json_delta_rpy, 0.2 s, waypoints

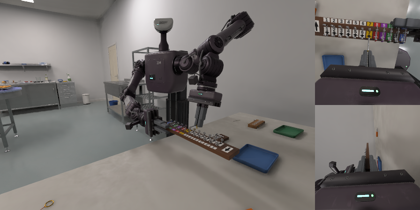R 467 382 84, 17 99 0, -5 1 -100, 12. L 386 474 105, 25 -4 -97, -17 -99 -1, 2. Camera 849 722 295, -69 -69 -23, -70 71 -2

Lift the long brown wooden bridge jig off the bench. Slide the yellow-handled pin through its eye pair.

{"right": {"position": {"x": 0.3, "y": -0.2, "z": 0.2}, "rotation": {"roll": 0.3, "pitch": 0.0, "yaw": 0.0}, "grip": 0.00}, "left": {"position": {"x": -0.7, "y": -0.1, "z": -0.1}, "grip": 0.04}}
